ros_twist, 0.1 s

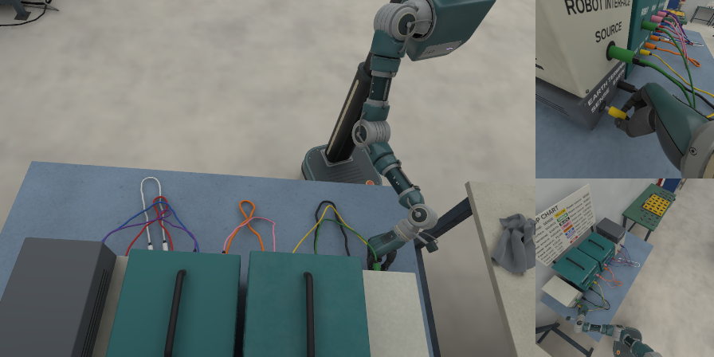R 654 -362 41, 48 -14 -87, -24 -97 3, 4, tips 19 35 124, 15 62 125, 7 45 63, -10 43 56, -22 42 51. Base. Camera 788 -855 1108, -44 22 -87, 31 95 8

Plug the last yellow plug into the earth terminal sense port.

twist: {linear: {x: 0.000, y: 0.000, z: 0.000}, angular: {x: 0.00, y: 0.00, z: 0.00}}
gripper: {position: 0.000}
thumb: {thumb_x: 0.000, thumb_y: 0.000, thumb_z: 0.000}
index: {index_x: 0.000, index_y: 0.000, index_z: 0.000}
middle: {middle_x: 0.000, middle_y: 0.000, middle_z: 0.000}
ring: {ring_x: 0.000, ring_y: 0.000, ring_z: 0.000}
little: {little_x: 0.000, little_y: 0.000, little_z: 0.000}
cmd_vel: {linear: {x: 0.000, y: 0.000}, angular: {z: 0.00}}
